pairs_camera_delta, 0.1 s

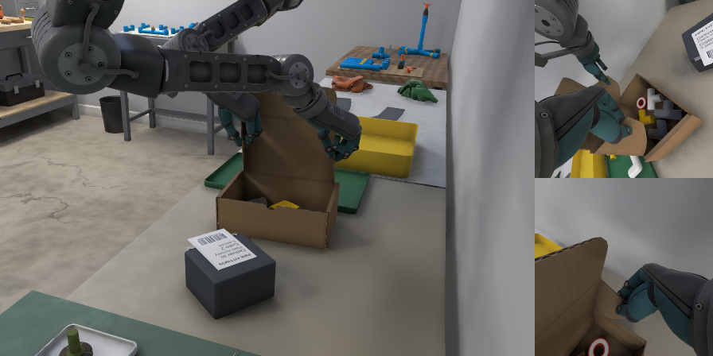R 142 -49 980, 1 70 71, 100 4 -6, 0, tips 17 38 124, 26 51 125, 8 49 124, -10 43 56. L -52 -79 1030, 9 71 69, -93 -18 31, 0, tips 18 -39 123, 17 -52 124, 6 -48 121, -10 -44 56. Base. Camera 1330, 4 -91 -40

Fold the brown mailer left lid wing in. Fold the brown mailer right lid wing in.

R: position x=-6 y=+17 z=-7 rotation rx=+6.9 ry=+0.0 rz=-2.2 thumb thumb_x=+3 thumb_y=+29 thumb_z=-14 index index_x=-8 index_y=-16 index_z=-8 middle middle_x=-3 middle_y=-10 middle_z=-6 ring ring_x=+0 ring_y=-1 ring_z=+1 | L: position x=-5 y=+17 z=-8 rotation rx=+6.8 ry=+0.8 rz=-1.7 thumb thumb_x=-5 thumb_y=-19 thumb_z=-7 index index_x=+3 index_y=+12 index_z=-5 middle middle_x=-1 middle_y=+1 middle_z=+0 ring ring_x=+0 ring_y=+0 ring_z=+0 | base forward=+0 left=+0 turn_left=+0.0
